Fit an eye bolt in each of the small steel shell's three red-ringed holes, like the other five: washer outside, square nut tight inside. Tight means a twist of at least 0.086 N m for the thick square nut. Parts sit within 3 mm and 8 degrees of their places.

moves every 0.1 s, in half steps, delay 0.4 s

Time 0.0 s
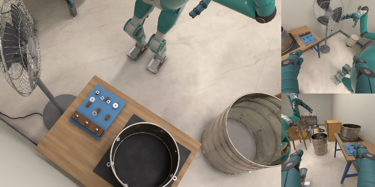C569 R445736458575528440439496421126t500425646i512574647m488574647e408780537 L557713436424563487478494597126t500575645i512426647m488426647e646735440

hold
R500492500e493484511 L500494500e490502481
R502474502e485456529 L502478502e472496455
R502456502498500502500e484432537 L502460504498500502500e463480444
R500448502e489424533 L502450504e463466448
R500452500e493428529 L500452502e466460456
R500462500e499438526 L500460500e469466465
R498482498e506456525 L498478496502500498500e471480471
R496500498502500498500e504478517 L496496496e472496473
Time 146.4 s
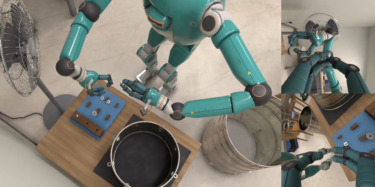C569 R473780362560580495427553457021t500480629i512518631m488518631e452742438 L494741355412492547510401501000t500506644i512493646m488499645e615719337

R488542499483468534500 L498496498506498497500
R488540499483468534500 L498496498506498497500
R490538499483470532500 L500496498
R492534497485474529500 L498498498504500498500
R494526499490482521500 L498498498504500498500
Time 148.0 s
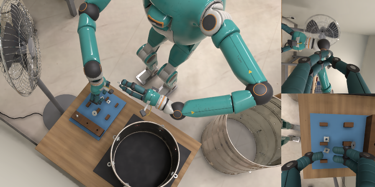C569 R466802360508599486451492413021t500480629i512518631m488518631e451748443 L494739353411493545502401488000t500506644i512493646m488499645e615716337

R502534498
R502526498
R502518500
R500510500
hold
hold
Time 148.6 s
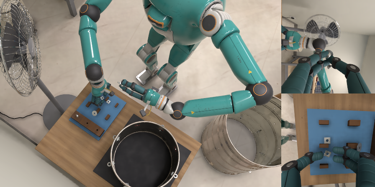C569 R467809361507599487451492413021t500480629i512518631m488518631e452750442 L494739353411493545502401488000t500506644i512493646m488499645e615717337

Rt500505500i500496500m500496500
Rt500506500i500495500m500495500
Ri500495500m500495500
Rt500503500i500495500m500495500
Rt500498500i500495500m500499500
Ri500495500
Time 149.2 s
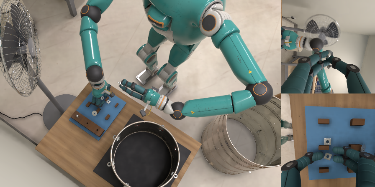C569 R467811360507599487451492413017t500483629i512516631m488516631e452751442 L494739353411493545502401488000t500506644i512493646m488499645e615717337

R500502500502502500500i500495500
Ri500495500m500501500
R502500500500500500500t500502500i500499499m500499500
Rt500504499i500498498m500497499
hold
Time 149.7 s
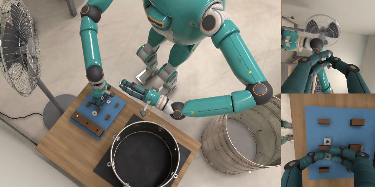C569 R467811360507599487451492413010t500484629i512509631m488513631e452751442 L494739353411493545502401488000t500506644i512493646m488499645e615717337

Rt500504499m500496499
hold
Rm500496498
Rt500503498
hold
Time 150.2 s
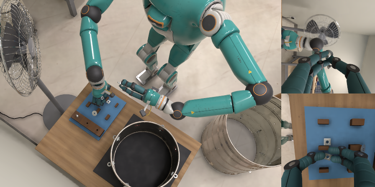C569 R467811360507599487451492413009t500485629i512508631m488513631e453751442 L494739353411493545502401488000t500506644i512493646m488499645e615717337

hold
R500494500
R500486500
R500480500
R500478500
R500472500500502500500
R498466502500506500500
R494474503500520500500
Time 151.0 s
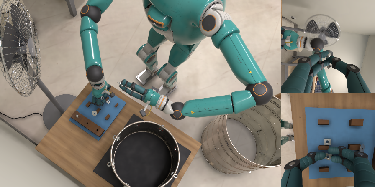C569 R467809360507599487451492413008t500486629i512507630m488513631e452750442 L494739353411493545502401488000t500506644i512493646m488499645e615717337

R489490507500536500500
R489500509500548500500
R489502509500552500500
R489502509500552500500
R489502511500554500500
